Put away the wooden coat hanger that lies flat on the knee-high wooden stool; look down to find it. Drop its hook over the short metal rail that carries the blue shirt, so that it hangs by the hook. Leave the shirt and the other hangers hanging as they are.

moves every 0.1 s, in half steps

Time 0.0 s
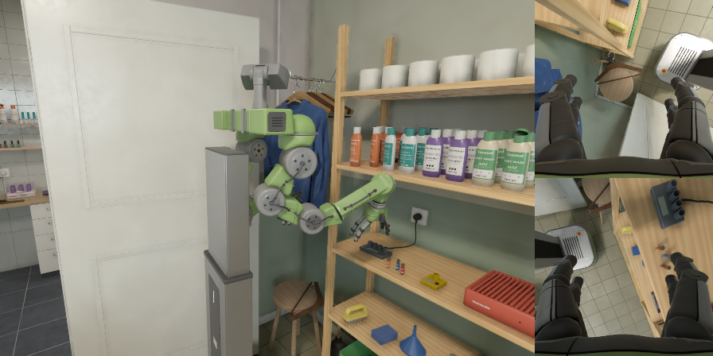C511 R609619547500592538596490525126t518426647i518574647m482574647r482426647e539590511 L537628626533594501435523428126t518574647i518426647m482426647r482574647e468613585

R498498499 L498500499
hold
hold
R498500499
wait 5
R501500498 L502500501t500499500i500501500m500501500r500499500
R516502488499502497500 L516506507510504498500t500494500i500506500m500506500r500494500
R537502475495506496500 L537512516519508497500t500488500i500512500m500512500r500488500
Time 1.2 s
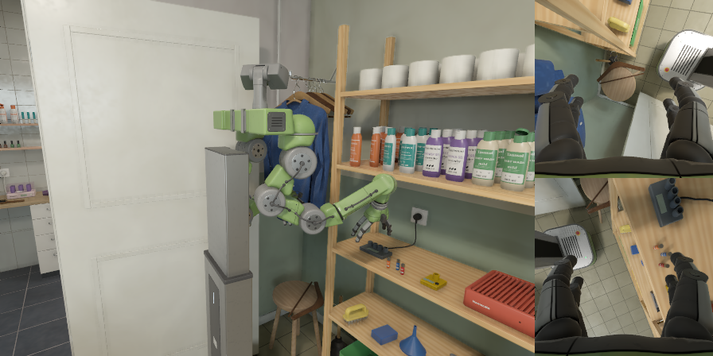C511 R611619546501593538596489524126t518426647i518574647m482574647r482426647e540591511 L539629628534594504434527430124t518570647i518430647m482430647r482570647e468614586

R558504458493510492500 L556520521525512494500t500489500i500512500m500512500r500488500
R572506442489514491500 L566526523529516493500t500491500i500511500m500511500r500489500
R570504426487516490500 L561528521530520492500t500494500i500511500m500511500r500489500
R560498415486516487500 L548526515527524493500t500495500i500511500m500511500r500489500
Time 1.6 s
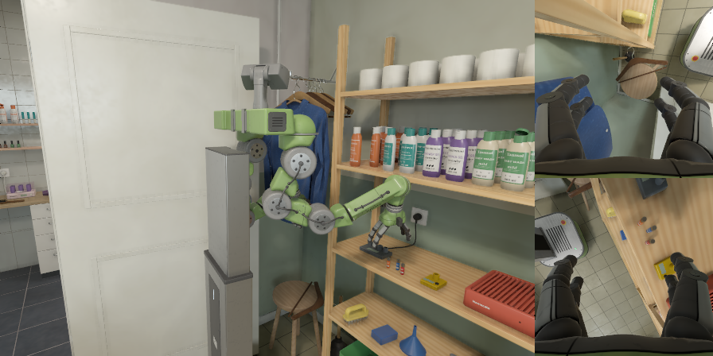C511 R626620533511595530598484516126t518426647i518574647m482574647r482426647e548590510 L552635633539590518427542446097t518558647i518445647m482445647r482555647e470618590

R544492406484516486500 L531524509526530496500t500495500i500511500m500511500r500489500
R532490400484516486500 L515520507522532499500t500493500i500511497m500511497r500489497
R523486399482516486500 L503518508519532502500t500492500i500511493m500511493r500489493
R519484399482516486500 L497514507518532504500t500491500i500512487m500512487r500488487
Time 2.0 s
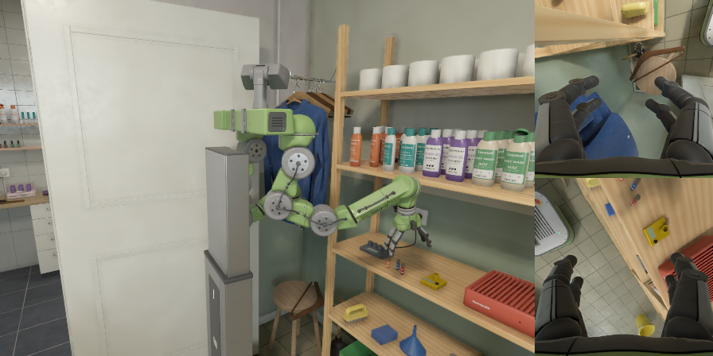C511 R634618512523596517597476507126t518426647i518574647m482574647r482426647e550591507 L556639635543588523417548471073t518549647i518460642m482460642r482540642e468619589

R516482400482516487500 L496508509519534506500t500491497i500511487m500511487r500489487
R513484403482516487500 L495504511518534508500t500491493i500504493m500504493r500496493
R507484420485512489500 L497498512516532509500t500492491i500503496m500503496r500497496
R504488443488508492500 L498496510516532509500t500492490i500501498m500501498r500499498
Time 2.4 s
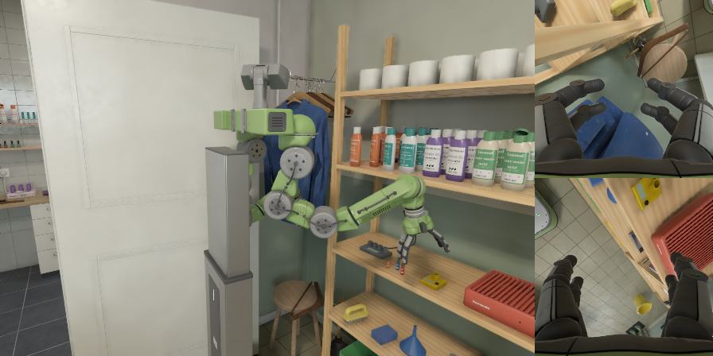C511 R638615493532595505595468500126t518426647i518574647m482574647r482426647e551591503 L556640637543587523410544498054t518538639i518468632m482468632r482532632e468618589

R500492470493506497500 L499494513517532512500t500496494
L499494513514532513500t500497495
L500492511511528509500t500498496
L500494509509520509500t500498499i500502499m500502499r500498499
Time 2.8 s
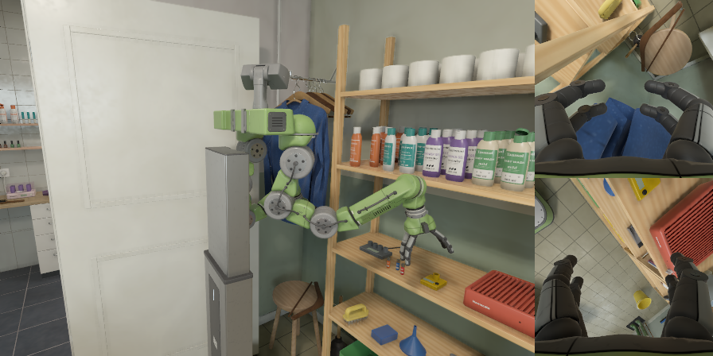C511 R638614490533595502595467499126t518426647i518574647m482574647r482426647e551591503 L556639639541589523409536522048t518533632i518469631m482469631r482531631e471618590

L500496504506512505500t500496501i500507498m500507498r500493498
Lt500499499i500499500m500499500r500501500
R496498498 L497498501500500500500i500498501m500498501
Li500496501m500496501r500504501
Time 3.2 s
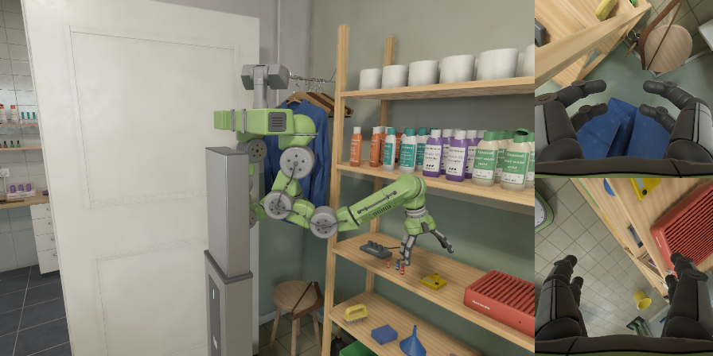C511 R638614490533595502595467499126t518426647i518574647m482574647r482426647e551591503 L556638640540589523410534526046t518531631i518470630m482470630r482531630e472618591

Lt500500499
L498500499
hold
hold
R496498500
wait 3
R497500501 L497502501
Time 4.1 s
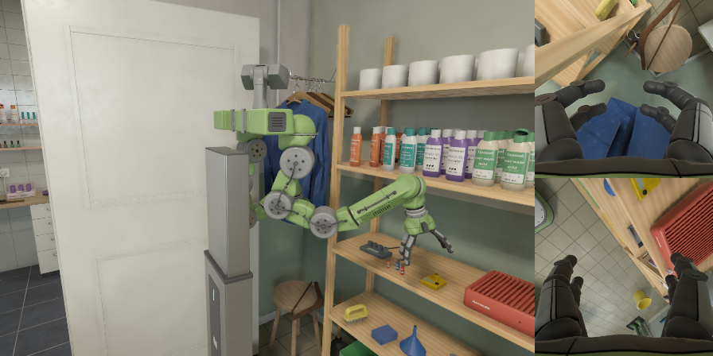C511 R638614490533595502595467499126t518426647i518574647m482574647r482426647e551591503 L556638640540589523410534526047t518531631i518469631m482469631r482531630e472618591

R497508501e496502500 L497508501e498504499
R498518499e496512500 L496518498e498514499
R496526498e497526501 L496528498e498526499
R496534498e498536499 L498536499e498532499
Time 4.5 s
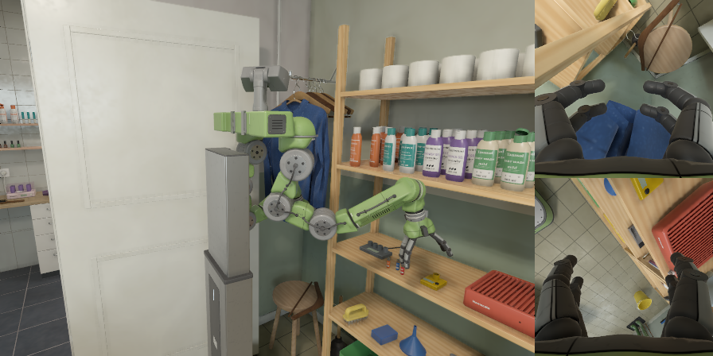C511 R638618490533595502595467499126t518426647i518574647m482574647r482426647e550594503 L556642640540589523410534526047t518531631i518469631m482469631r482531630e472621591

R497540501e497538501 L497540501e498532499
R499536502e499536502 L498536499e498532499
R497534501e500534500 L498534499e500532500
R496532498e500534500 L497532501e500532500
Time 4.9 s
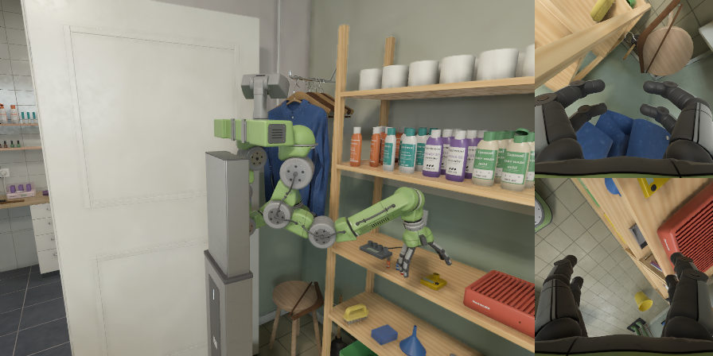C511 R638625490533595502595467499126t518426647i518574647m482574647r482426647e550602503 L556650640540589523410534526047t518531631i518469631m482469631r482531630e471628590

R496532498e500532500 L497532501e500532500
R498528499e500530500 L498528499e502532501
R497528501e500532500 L498530499e500532500
R497528501e500532500 L497530501e500532500
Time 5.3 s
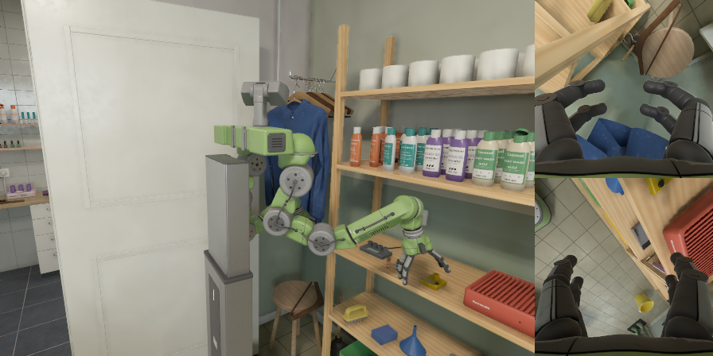C511 R638632490533595502595467499126t518426647i518574647m482574647r482426647e550608503 L556656640540589523410534526047t518531631i518469631m482469631r482531630e471635590

R498528499e500530500 L496530500e500532500
R498532499e500532500 L496532498e500532500
R498532499e500534500 L498532499e500532500
R497530501e500532500 L498530499e502532501
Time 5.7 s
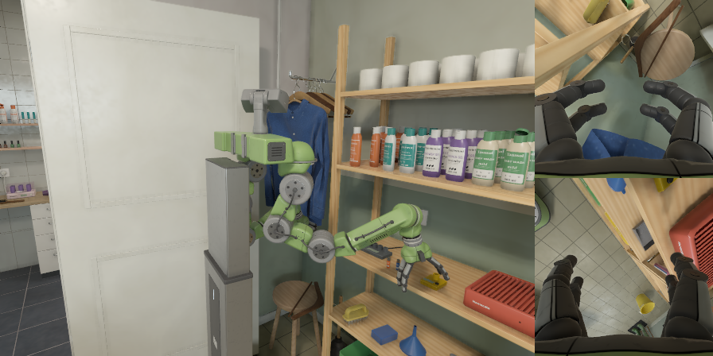C511 R638640490533595502595467499126t518426647i518574647m482574647r482426647e550615503 L556664640540589523410534526047t518531631i518469631m482469631r482531630e471642590

R497528501e500532500 L497528501e502532501
R497532501e500534500 L497532501e500532500
R498532499e500532500 L498534499e500532500
R496530498e500532500 L498532499e500532500
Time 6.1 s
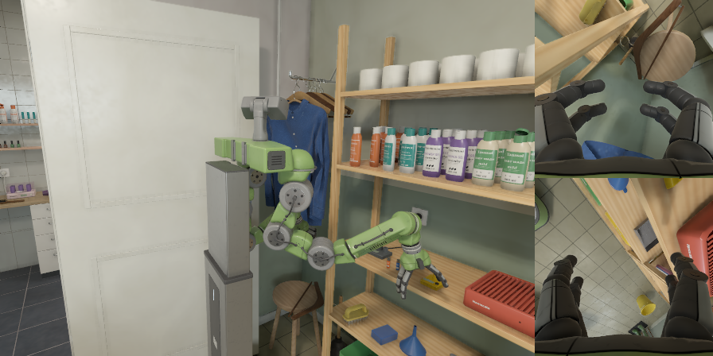C511 R638646490533595502595467499126t518426647i518574647m482574647r482426647e550622503 L556670640540589523410534526047t518531631i518469631m482469631r482531630e471649590

R496528498e500532500 L498528499e502532501
R498530499e500532500 L497532501e500532500
R497530501e500532500 L497530501e500532500
R497528501e500532500 L498530499e502532501
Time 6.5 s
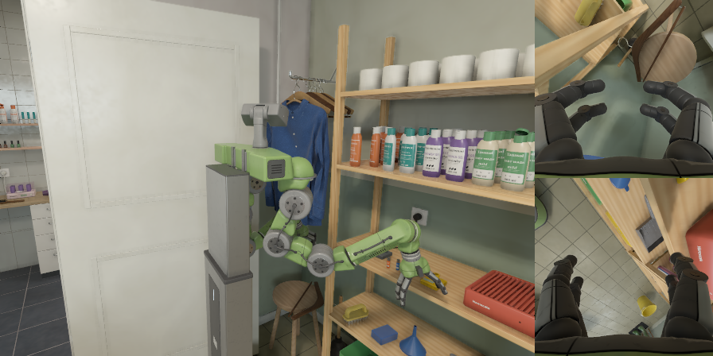C511 R638654490533595502595467499126t518426647i518574647m482574647r482426647e550629503 L556678640540589523410534526047t518531631i518469631m482469631r482531630e471656590

R497530501e500532500 L498530499e502532501
R498532499e500532500 L498532499e500532500
R498532499e500532500 L497532501e500532500
R498530499e500532500 L497530501e500532500
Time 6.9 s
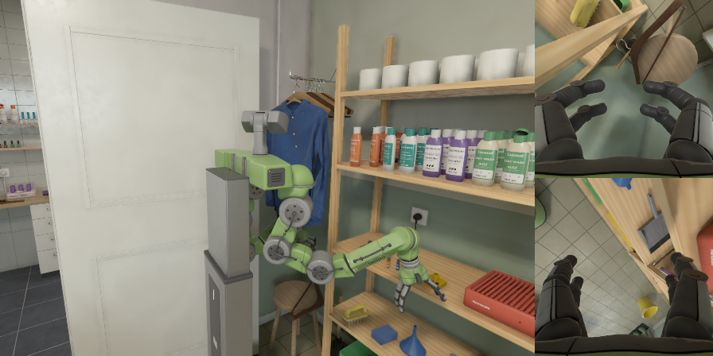C511 R638661490533595502595467499126t518426647i518574647m482574647r482426647e550636503 L556685640540589523410534526047t518531631i518469631m482469631r482531630e471662590

R497530501e500532500 L498532499e500532500
R497530501e500532500 L498532499e500532500
R498530499e500532500 L498530499e500532500
R498528499e500530500 L497528501e502532501
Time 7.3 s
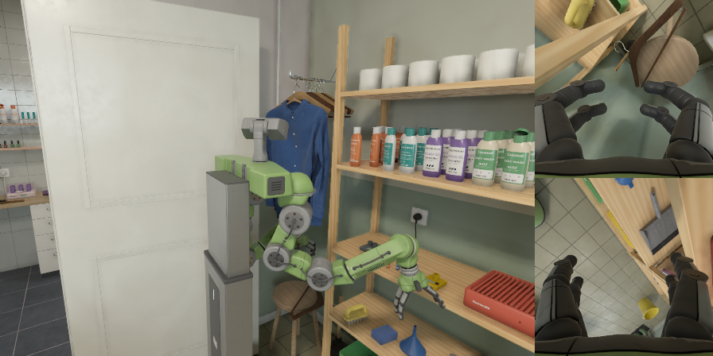C511 R638668490533595502595467499126t518426647i518574647m482574647r482426647e550643503 L556692640540589523410534526047t518531631i518469631m482469631r482531630e471669590

R498528499e500532500 L498530499e502532501
R497528501e500532500 L498530499e502532501
R497522501e500528500 L498522499e505532504
R498512499e502518501 L497512501e505524504
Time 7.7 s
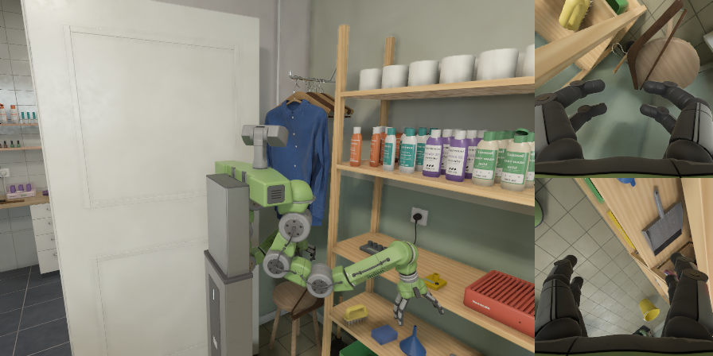C511 R638673490533595502595467499126t518426647i518574647m482574647r482426647e550649503 L556698640540589523410534526047t518531631i518469631m482469631r482531630e472676591

Le505512502
hold
hold
hold
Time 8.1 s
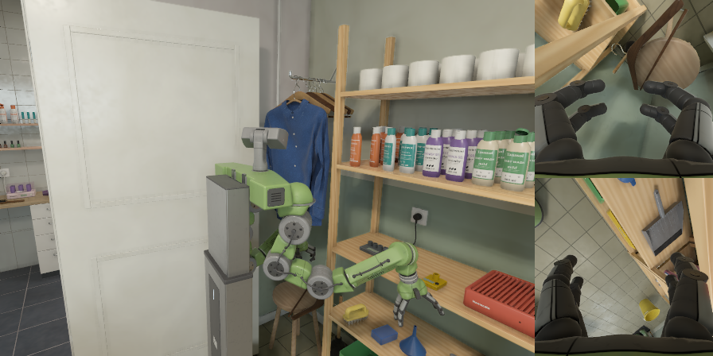C511 R638674490533595502595467499126t518426647i518574647m482574647r482426647e550650503 L556698640540589523410534526047t518531631i518469631m482469631r482531630e472678591

R497500501 L511512516504504502500
L526526536508508501500
L537542549512514503500
L544552553515520505500
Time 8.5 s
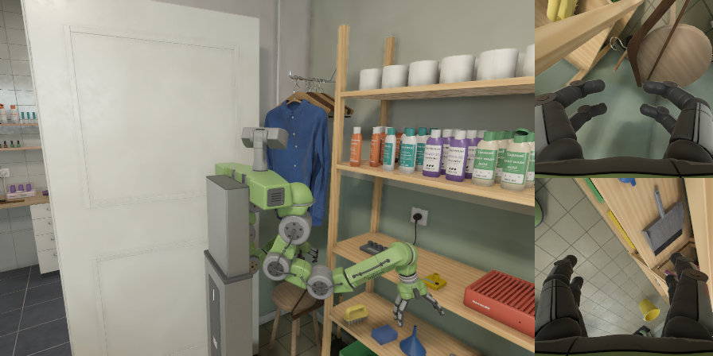C511 R638674490533595502595467499126t518426647i518574647m482574647r482426647e550650503 L562705648540588525411530535047t518531631i518469631m482469631r482531630e476679593

L542560547517524506500
L533566534515528505500
L516574518515530507500
L503578503515530507500
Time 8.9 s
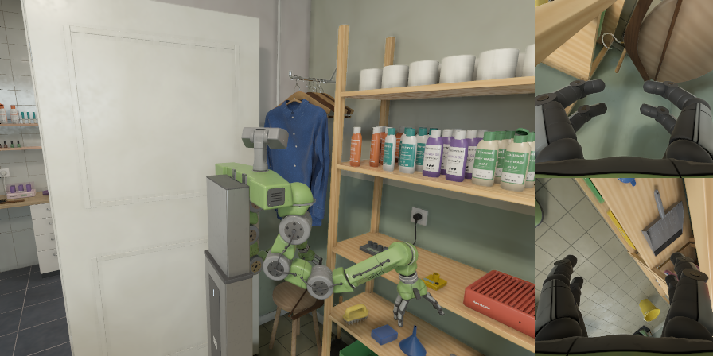C511 R638674490533595502595467499126t518426647i518574647m482574647r482426647e550650503 L568719654540588527419520555047t518531631i518469631m482469631r482531630e480680596

L487580490513528510500
L477582479511528514500
L467582470507526514500
L462584463503524517500
